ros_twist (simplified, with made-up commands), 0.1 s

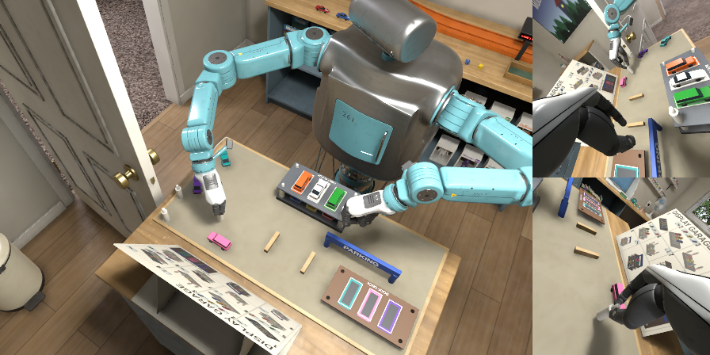R 613 -179 942, 0 1 -100, 56 83 1, 0, tips 15 36 124, 17 57 125, 6 44 66. L 471 169 1049, 0 1 -100, -62 79 0, 11, tips 15 -29 124, 15 -65 126, 7 -43 74. Base. Camera 1009 279 1910, -48 -35 -81, -62 79 2

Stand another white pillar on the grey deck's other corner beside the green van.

right_twist: {linear: {x: -0.116, y: 0.106, z: 0.119}, angular: {x: 0.00, y: -0.01, z: 0.34}}
right_gripper: {position: 0.000}
right_thumb: {thumb_x: 0.000, thumb_y: 0.000, thumb_z: 0.000}
right_index: {index_x: 0.000, index_y: 0.000, index_z: 0.000}
right_middle: {middle_x: 0.000, middle_y: 0.000, middle_z: 0.000}
left_twist: {linear: {x: 0.002, y: -0.002, z: 0.008}, angular: {x: 0.00, y: 0.00, z: 0.00}}
left_gripper: {position: 0.011}
left_thumb: {thumb_x: 0.000, thumb_y: 0.000, thumb_z: 0.000}
left_index: {index_x: 0.000, index_y: 0.000, index_z: 0.000}
left_middle: {middle_x: 0.000, middle_y: 0.000, middle_z: 0.000}
cmd_vel: {linear: {x: 0.000, y: 0.000}, angular: {z: 0.00}}
